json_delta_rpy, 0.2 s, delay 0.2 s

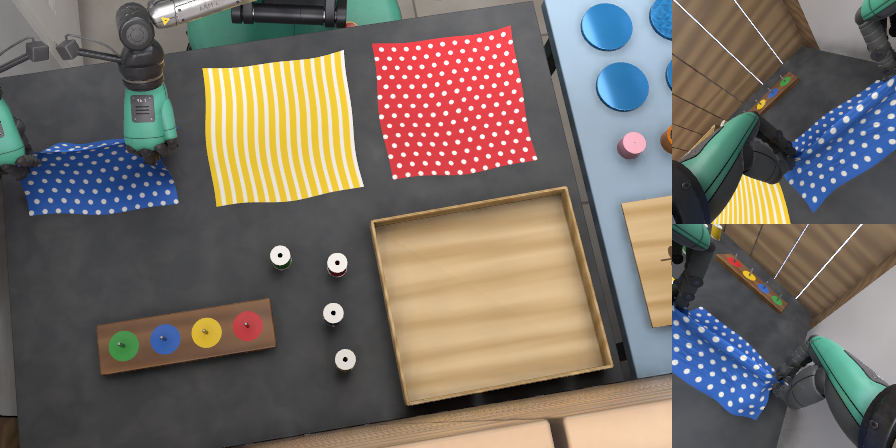R 657 -359 85, 8 3 -100, 96 28 9, 0, tips 15 31 124, 24 45 124, 6 44 124, -10 43 56, -22 42 51. L 625 -171 84, 8 1 -100, -99 -7 -9, 0, tips 15 -34 124, 24 -45 124, 6 -44 124, -10 -43 56, -22 -41 51. Base. Camera 1039 136 1327, -24 -1 -97, -4 100 1

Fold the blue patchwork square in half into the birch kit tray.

{"right": {"position": {"x": 9.6, "y": 1.8, "z": 38.0}, "rotation": {"roll": 1.0, "pitch": -4.2, "yaw": -0.1}}, "left": {"position": {"x": 10.1, "y": 1.0, "z": 37.8}, "rotation": {"roll": 0.2, "pitch": -4.3, "yaw": 0.0}}}
